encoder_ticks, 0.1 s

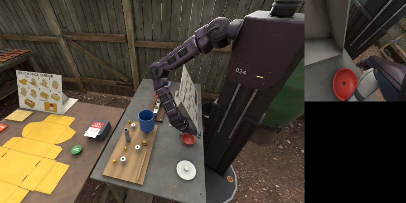R joints 35 48 -101 98 -95 46 80, 183 -143 53, 0 0 -100, -77 64 0, 81, tips 13 -15 101, 17 91 103, 3 94 103, -11 95 99, -24 92 83. Torso joints 850. Base. Camera 685 55 758, -54 -54 -65, -69 72 -3
2450,2593,900,3161,964,2575,2962,81,13,-15,101,17,91,103,3,94,103,-11,95,99,-24,92,83,850,0,0,2048

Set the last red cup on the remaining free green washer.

2443,2586,901,3143,969,2570,2949,81,12,-16,101,18,94,102,3,95,103,-11,95,99,-24,92,83,850,0,0,2048
